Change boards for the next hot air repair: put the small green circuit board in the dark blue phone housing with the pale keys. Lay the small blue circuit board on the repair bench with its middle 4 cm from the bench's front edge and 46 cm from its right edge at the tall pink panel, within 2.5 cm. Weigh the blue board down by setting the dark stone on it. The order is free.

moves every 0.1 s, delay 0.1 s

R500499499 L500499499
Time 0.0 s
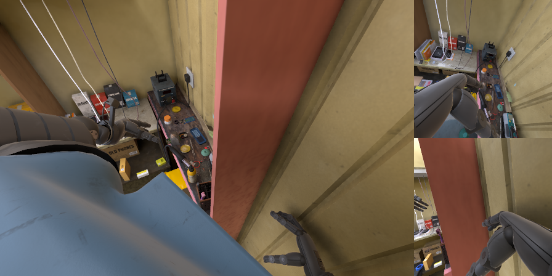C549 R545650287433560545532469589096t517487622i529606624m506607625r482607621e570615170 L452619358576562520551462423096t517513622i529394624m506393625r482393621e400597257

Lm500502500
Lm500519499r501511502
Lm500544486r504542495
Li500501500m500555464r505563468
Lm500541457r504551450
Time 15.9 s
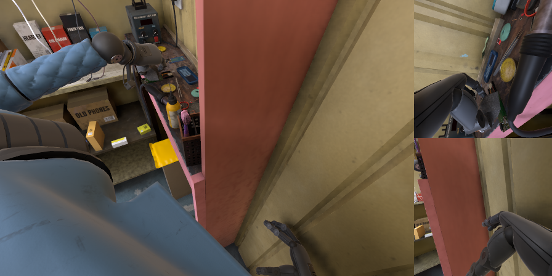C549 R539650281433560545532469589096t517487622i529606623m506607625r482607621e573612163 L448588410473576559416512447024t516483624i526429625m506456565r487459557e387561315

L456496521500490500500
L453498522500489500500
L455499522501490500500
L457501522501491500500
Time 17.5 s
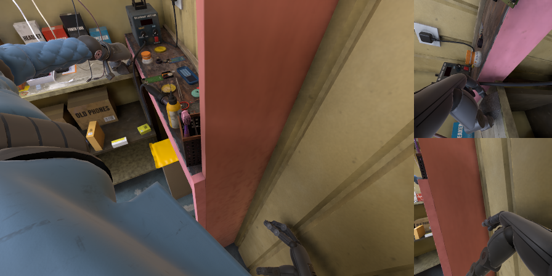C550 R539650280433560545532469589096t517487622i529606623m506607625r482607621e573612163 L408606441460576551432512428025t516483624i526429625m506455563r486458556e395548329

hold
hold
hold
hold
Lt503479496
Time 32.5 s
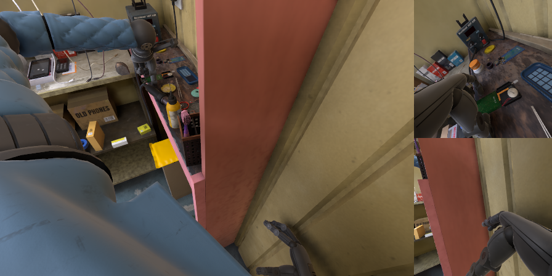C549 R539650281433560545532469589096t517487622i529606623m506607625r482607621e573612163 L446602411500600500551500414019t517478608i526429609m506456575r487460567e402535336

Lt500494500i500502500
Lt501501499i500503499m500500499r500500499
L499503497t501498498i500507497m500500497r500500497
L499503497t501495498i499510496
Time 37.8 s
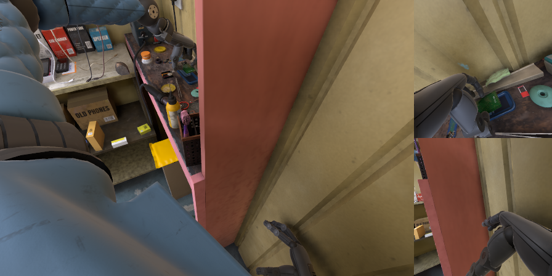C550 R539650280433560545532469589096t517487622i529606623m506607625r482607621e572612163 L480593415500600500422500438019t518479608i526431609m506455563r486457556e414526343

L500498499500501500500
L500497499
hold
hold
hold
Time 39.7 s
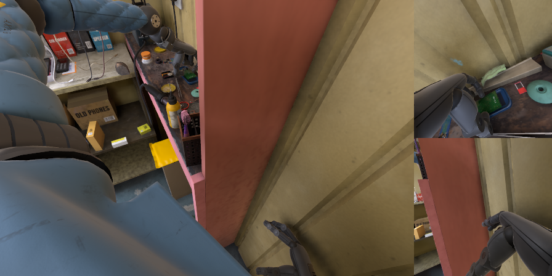C549 R539650280433560545532469589096t517487622i529606623m506607625r482607621e572612163 L480598415501600500422500438020t517480609i526431609m506455563r486457556e415528344

Lt500503500i500497500
Lt500503500i500496501
Lt500504500i501491501m500501504r500502504
Li501490501m500502507r500501505
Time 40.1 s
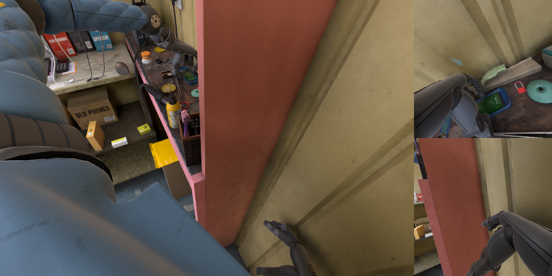C549 R539650281433560545532469589096t517487622i529606623m506607625r482607621e573612163 L480598415501600500422500438024t517483609i526430609m506455563r486457556e415528344

L500499499t500501499i501490500m500501509r500501505
Li501491500r500501506
L501496499i501492501m500499505r500501505
L501490499i501492502r500501504
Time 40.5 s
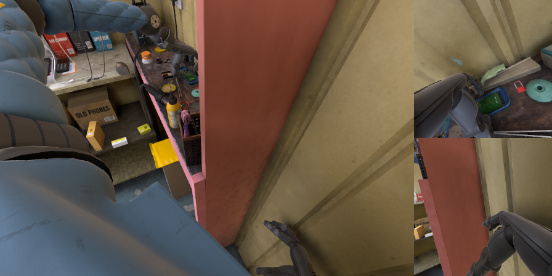C549 R539650281433560545532469589096t517487622i529606623m506607625r482607621e573612164 L480598415500600499421500438027t517484608i527424607m506457572r487459563e415528344

L501483502500497499500
L499478504500493498500i500499501
L495482506499488498500i500504500r500500501
L492489508499484497500i500505500
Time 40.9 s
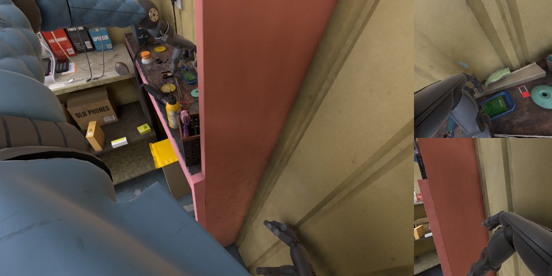C550 R539650280433560545532469589096t517487622i529606623m506607625r482607621e572612163 L480592416502600499426501432031t517484608i527418609m506456575r487460566e413526342

L492495509499483496500
L492498509499482496500i500502500
L493498510499482496500
L493498509499482496500
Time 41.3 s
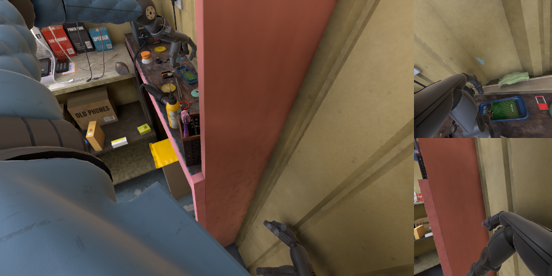C550 R539650280433560545532469589096t517487622i529606623m506607625r482607621e572612163 L476591421508600498447503415029t517484608i527423609m506456575r487460567e414524342

L492498509499482497500
L492498509499482497500
L493498510499482496500
L493499509499482496500
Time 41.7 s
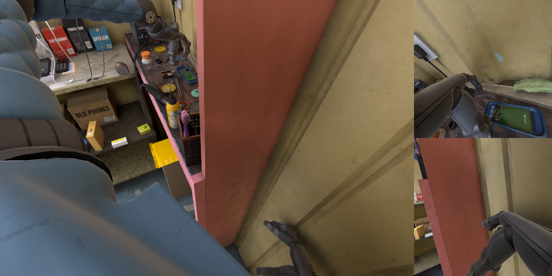C549 R539650280433560545532469589096t517487622i529606623m506607625r482607621e572612163 L473591426514599499472503404028t517484608i527423609m506456575r487460567e416520342

L492499509499483496500
L492498509499483496500
L493499509499482496500
L493499509499482496500
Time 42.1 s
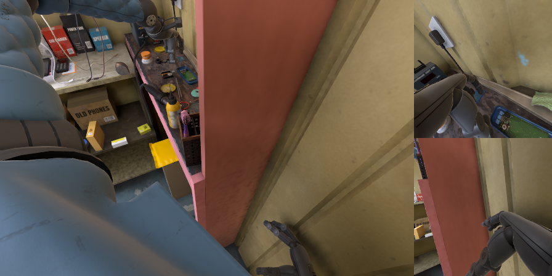C550 R539650280433560545532469589096t517487622i529606623m506607625r482607621e572612163 L470591431520598502499502400028t517484608i527423609m506456575r487460567e420517344

L492499509499482496500
L492498509499482496500
L493498508498482496500
L493498508498482496500
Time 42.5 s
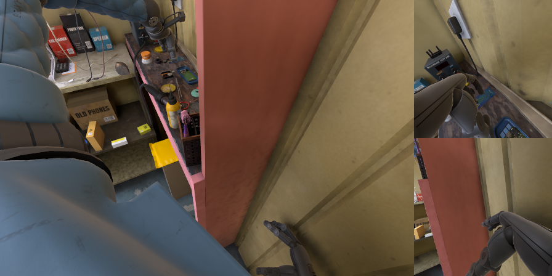C550 R539650280433560545532469589096t517487622i529606623m506607625r482607621e572612163 L467591436525597506526500403028t517484608i527423609m506456575r487460567e425516345

L493499508499483497500
L494499508500485497500
L495498506500488497500
L497498503499492499500
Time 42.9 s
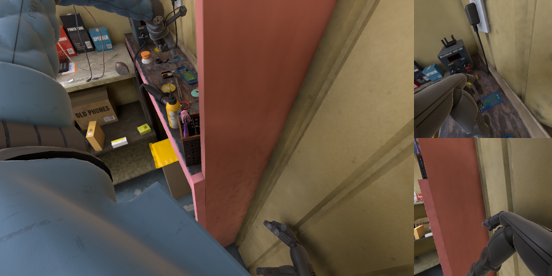C550 R539650280433560545532469589096t517487622i529606623m506607625r482607621e572612163 L464592440528595511549496413028t517484608i527423609m506456575r487460567e430516347

L498498500500496499500
L499498498500498500500
hold
hold
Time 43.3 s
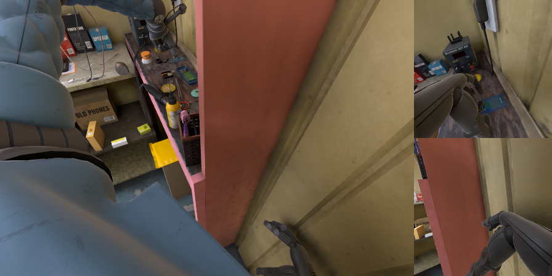C550 R539650280433560545532469589096t517487622i529606623m506607625r482607621e572612163 L463591441528595512554495416028t517484608i527423609m506456575r487460567e431516347

hold
hold
L500502501t500501500i500499499
L501506504
L502511507i500499500
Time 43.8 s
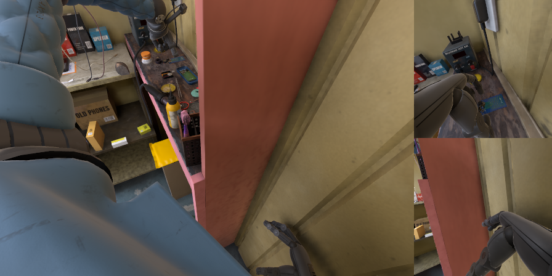C549 R539650280433560545532469589096t517487622i529606623m506607625r482607621e572612163 L463593442528595512554495416029t517485608i527423609m506456575r487460567e432518348

L502515509
L501515507
L500512503
L500507499
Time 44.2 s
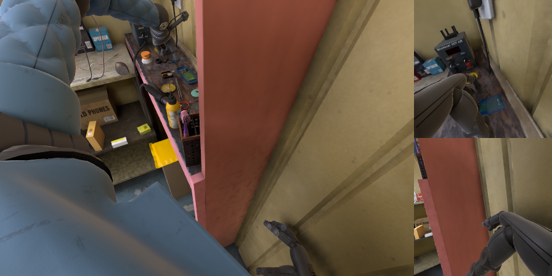C550 R539650280433560545532469589096t517487622i529606623m506607625r482607621e572612163 L464599445528595512554495416030t517485608i527422609m506456575r487460567e436523351

L500504498
L500503498
L500502498
L500502498
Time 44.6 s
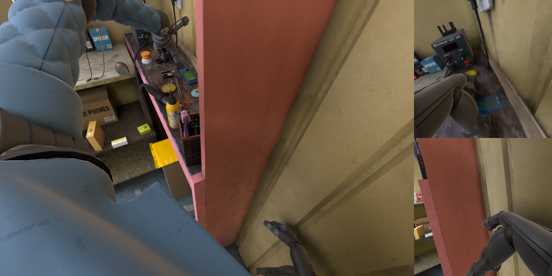C549 R539650280433560545532469589096t517487622i529606623m506607625r482607621e572612163 L464602446528595513554495416029t517485608i527422608m506456575r487460567e437524351

hold
hold
Lt500495500i499506501
Lt500489500i499511501
Lt500488500i499512501
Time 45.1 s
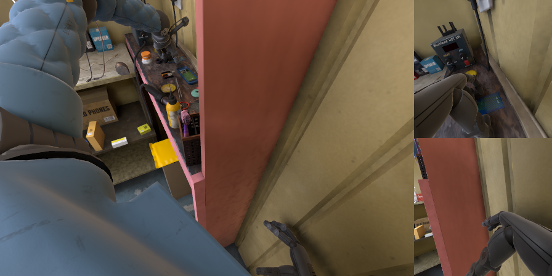C549 R539650281433560545532469589096t517487622i529606623m506607625r482607621e572612163 L464602446528595513554495416023t517481608i526427609m506456575r487460567e437524351

Lt500491500i499511500
Lt500500499i500501499
L500504497t501500498i500505497m500500498r500500498
L500503497t501496498i500508496m500500497r500500497
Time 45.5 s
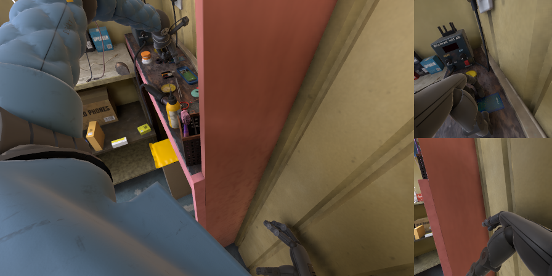C549 R539650281433560545532469589096t517487622i529606623m506607625r482607621e572612163 L464602446528595513554495416019t517479607i526430609m506456574r487460566e437524351

Lt501494499i499509497m500500497
Lt501492498i499510497m500500497r500500497
Li499511497m500500497r500500497
Lm500500497r500500497
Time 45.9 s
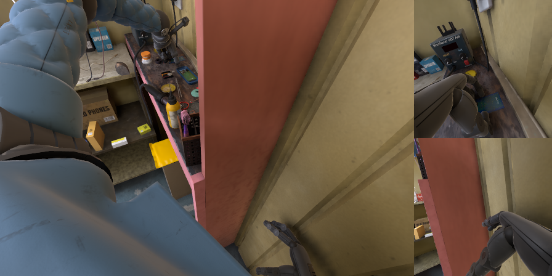C549 R539650281433560545532469589096t517487622i529606623m506607625r482607621e572612163 L464602446528595513554495416019t517478607i526430609m506456570r487460562e437524351

hold
Lm500500497r500500497
L500498498500500500500
hold
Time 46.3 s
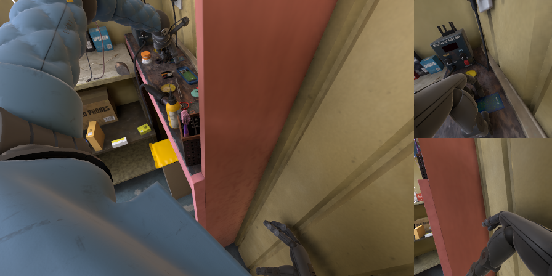C549 R539650280433560545532469589096t517487622i529606623m506607625r482607621e572612163 L464602446528595513554495416019t517478608i526430609m506456567r487460559e437524351

L500497497t501492498m500500497r500499498
L500494497t501493498i499509496
L499491498t501496498i499507497m500499498
L500488498t501498499i499505498r500499499
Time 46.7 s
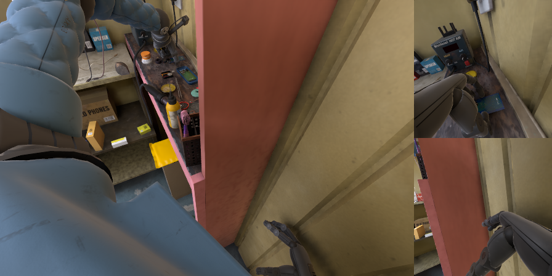C550 R539650280433560545532469589096t517487622i529606623m506607625r482607621e572612163 L464600446528595513554495416019t517479608i526431609m506456564r487459557e436523351

L500485496
L500482494r500499500
L496483489
L489488481
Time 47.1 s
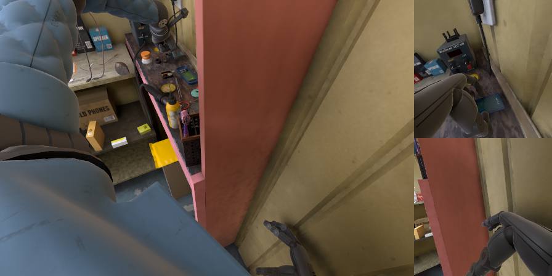C550 R539650280433560545532469589096t517487622i529606623m506607625r482607621e572612163 L463594443528595513554495416019t517479608i526431609m506455564r486458557e433519349

L481493475
L476496471
L474499469t501497499
L475500469t501496498i499507497e464500481
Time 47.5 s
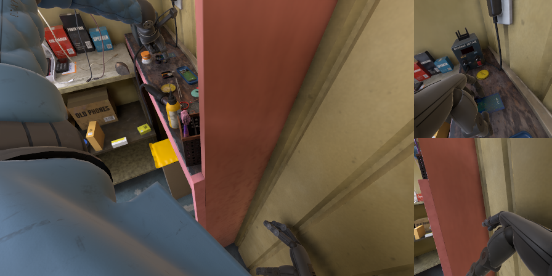C549 R539650280433560545532469589096t517487622i529606623m506607625r482607621e572612163 L454593432529595513554495416019t517479608i526431609m506455564r486457557e417516341

L478501472t501494498i499508497e470501482
L482503477i499509496e477502485
L487507484t501492497i499510496
L493511491500501500500t501495498i499507497r500500499
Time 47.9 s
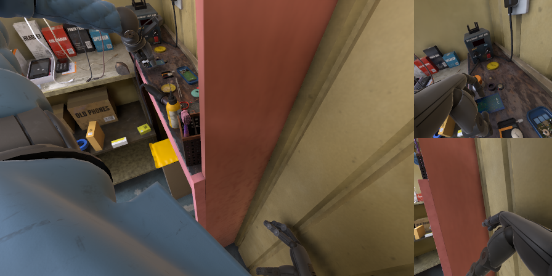C549 R539650280433560545532469589096t517487622i529606623m506607625r482607621e573612163 L446595423529595513554495416019t517479608i526431609m506455564r486457557e406516335

L498513496t501497499i499505498
L500511498
L500507499r500500501
L500504499
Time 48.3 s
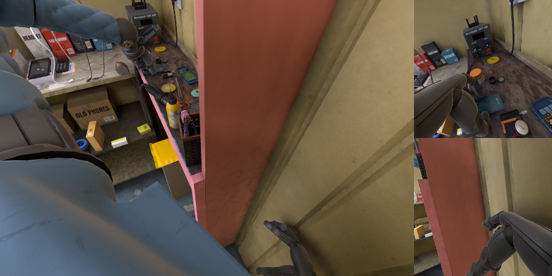C550 R539650280433560545532469589096t517487622i529606623m506607625r482607621e573612163 L445601422529595512553495415019t517479608i526431609m506455564r486457556e405520335

L500502498
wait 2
Lt501498499i500504498
Lt500499500i500502500
Lt500501500i500499500
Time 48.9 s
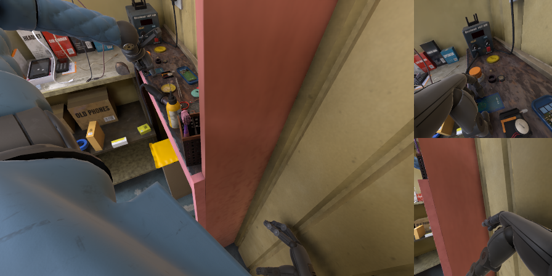C549 R539650280433560545532469589096t517487622i529606623m506607625r482607621e573612163 L445602422529595513553495415020t517479608i526430609m506455564r486457557e405521336

hold
Lt500503500i500498500
L500499499t500503500i500496500
Lt500506500i501492500m500500501r500500501
Lt500507501i501490500m500501505r500501505
Lt500507501i501491500m500500506r500501505
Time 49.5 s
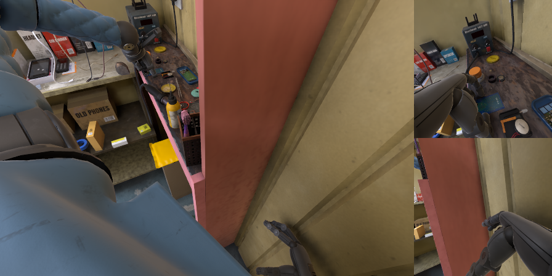C549 R539650281433560545532469589096t517487622i529606623m506607625r482607621e573612163 L445602422529595513553495415027t517483608i527426609m506455564r486457558e405521336

Lm500500506r500501505
Lt499504501m500500506r500501505
L500496498t499503501i500502500r500501504
L499491497t499502501i500503500m500501503
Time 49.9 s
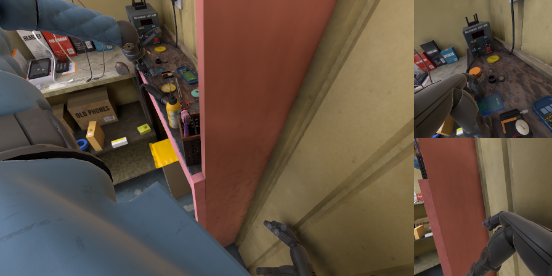C549 R539650281433560545532469589096t517487622i529606623m506607625r482607621e573612163 L445601422529595512553495415034t518488609i527418609m506456572r487459565e405520336

L498481496t500499500i500503500
L496472495501501501500t500497498m500500501
L493474496501506505500t500497498
L491480499502510510500t500498499e504482495
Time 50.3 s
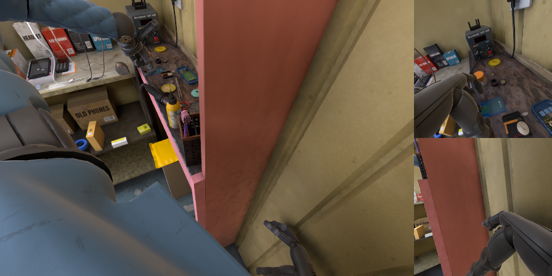C549 R539650280433560545532469589096t517487622i529606623m506607625r482607621e573612163 L444593421528595513552496414032t517487608i527422609m506456574r487460566e405513332

L490487501503512512500t500499500e505485497
L491491501503514512500e504489497
L490495500503514512500e502493498
L491496500504513511500e502494498
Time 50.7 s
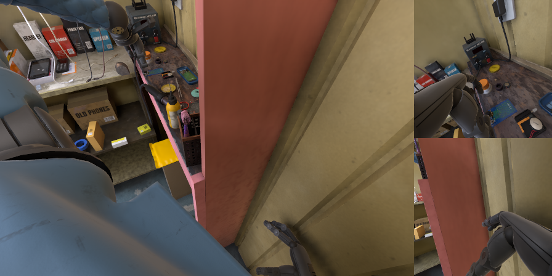C549 R539650280433560545532469589096t517487622i529606623m506607625r482607621e573612163 L439589422513598512534507406030t517485608i527422609m506456575r487460566e406508331

L491495501504513511500e502495499
L491497501503513512500
L491497501503513512500
L491498500503513512500
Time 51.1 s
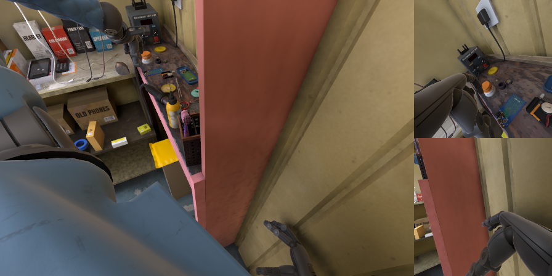C549 R539650280433560545532469589096t517487622i529606623m506607625r482607621e573612163 L434588423498599516512516402030t517485608i527422609m506456575r487460566e407506330

L491497500504513511500
L491497501504513511500
L491498501503513512500
L491497501503513512500
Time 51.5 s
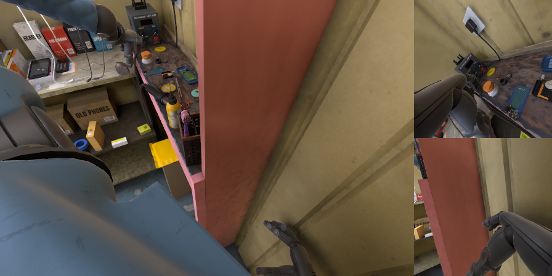C549 R539650280433560545532469589096t517487622i529606623m506607625r482607621e573612163 L430588424485596523489521403030t517485608i527422609m506456575r487460566e406505329

L491498500503513512500
L490497500503513511500
L490498500503513511500
L490497500504513512500
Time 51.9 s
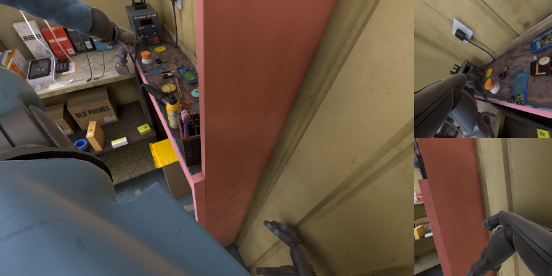C549 R539650280433560545532469589096t517487622i529606623m506607625r482607621e573612163 L425587425473591531465521409030t517485608i527422609m506456575r487460566e405505328

L491498500504513512500
L491498500503513511500
L489498502503513511500
L488499504503513511500
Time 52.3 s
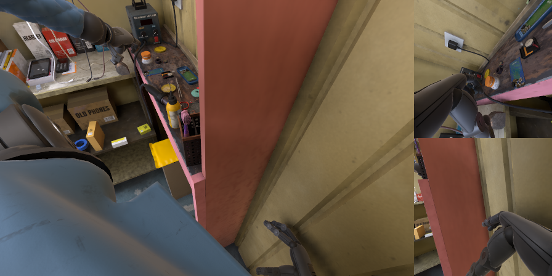C549 R539650280433560545532469589096t517487622i529606623m506607625r482607621e573612163 L421587427465584542444518419030t517485608i527422609m506456575r487460566e401507326

L488501508503511510500
L488503512502508508500
L490503513501505504500
L493503511
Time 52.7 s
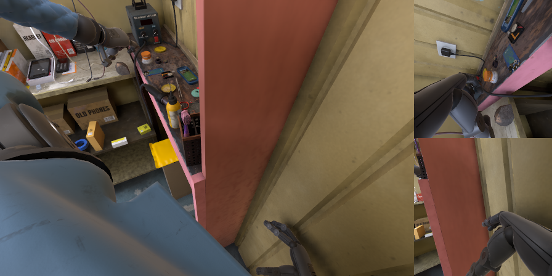C549 R539650280433560545532469589096t517487622i529606623m506607625r482607621e573612163 L415588432461577550431512429030t517485608i527422609m506456575r487460566e401512328

L497500505501500500500
L499498500
hold
hold
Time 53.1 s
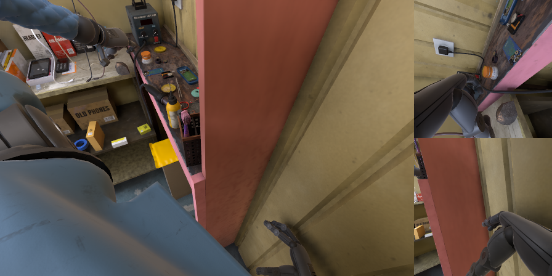C549 R539650280433560545532469589096t517487622i529606623m506607625r482607621e573612163 L414589434461577551430512429030t517485608i527422609m506456575r487460566e401513329

hold
Lt500501503i500498505
Lt500507510i501490512
Lt500517514i502480515
Lt500524510i502479509
Lt500520504i501489503
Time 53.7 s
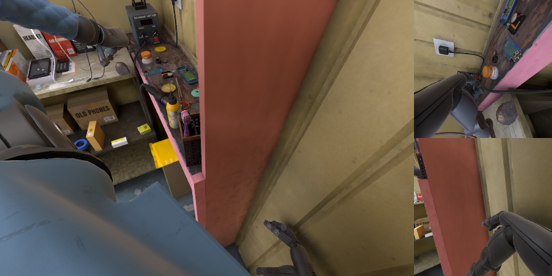C549 R539650280433560545532469589096t517487622i529606623m506607625r482607621e573612163 L414589434461577551430512429051t517497621i528404624m506456575r487460566e401513329

Li501494499
hold
hold
hold
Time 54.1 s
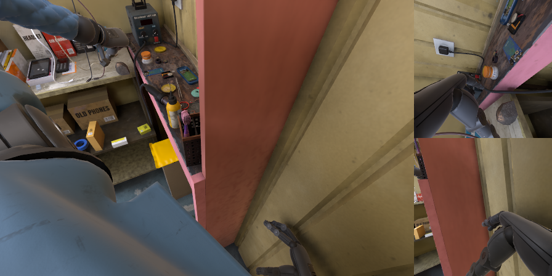C549 R539650280433560545532469589096t517487622i529606623m506607625r482607621e573612163 L414589434461577551430512429071t517513622i529395624m506456575r487460566e401513329

hold
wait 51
L498502501t500494502i499506502
L496505503t500489502i499513502
L495507504500500501500t500486501i499515501
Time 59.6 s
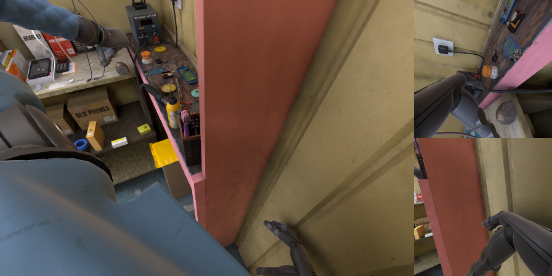C549 R539650280433560545532469589096t517487622i529606623m506607625r482607621e573612163 L413591435461577551430512429062t517507624i528401625m506456575r487460566e401515330

L495507505t500489500i499511500
L495509506t500499500i500499500
L494508506t500492500i500506500m500500499r500500499
L495509505t500499500i500499500m500500501r500500501
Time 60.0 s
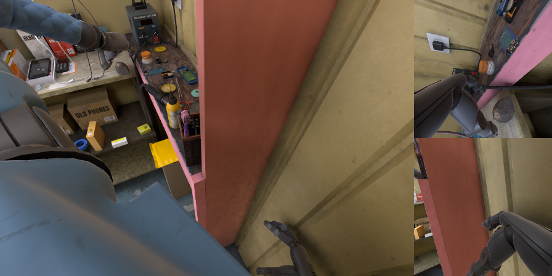C549 R539650280433560545532469589096t517487622i529606623m506607625r482607621e573612163 L411595438461577551430511429049t517498624i528410626m506456574r487460566e402520333

L495509505t500493500i500505500m500500499r500500499
L496510504t500488500i499510500m500500497r500500497
L497511502t500484499i499515499r500500497
L498512501t500503499i500498499m500500502r500500502
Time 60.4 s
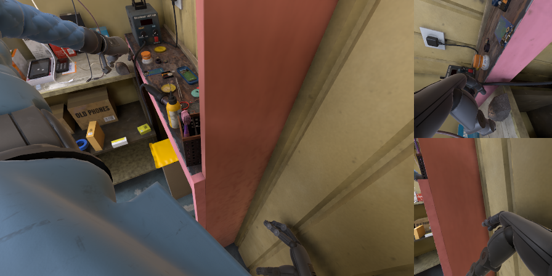C550 R539650280433560545532469589096t517487622i529606623m506607625r482607621e573612163 L409600441461577551430511429030t517485624i526421625m506456572r487459564e402525335

L498511500t500509500m500500503
L499510499i501491500
L499508499
Li500498500
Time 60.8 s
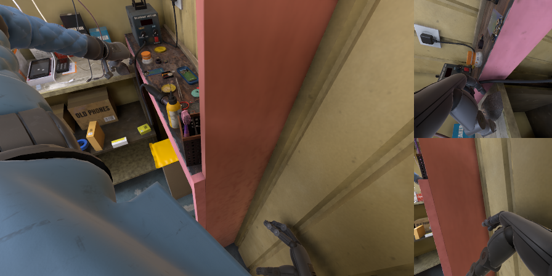C549 R539650281433560545532469589096t517487622i529606623m506607625r482607621e573612164 L408604442461576552430512429042t517493624i527414625m506456575r487459567e402531336

L500505498
hold
Li500498500
hold
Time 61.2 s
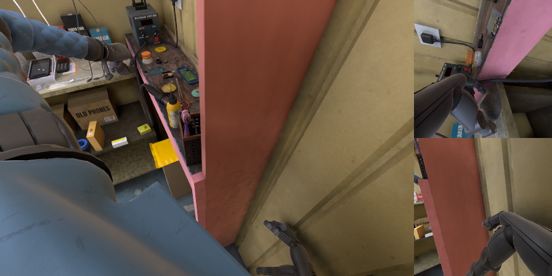C549 R539650281433560545532469589096t517487622i529606623m506607625r482607621e573612164 L408605443462577552430513430043t517494624i527413625m506456575r487459567e402532336

hold
Li500502500
Lt500497500i500504500
Li500504500
Li500504500
Lt500498500i500504500
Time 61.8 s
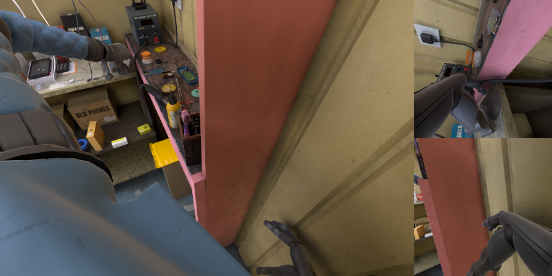C549 R539650281433560545532469589096t517487622i529606623m506607625r482607621e573612164 L408605442462577552430513429038t517492624i527417625m506456575r487459567e402532336

Lt500498500i500505500
L500500497t500498500i500505500
Lt500497500i500505500
Li500506500
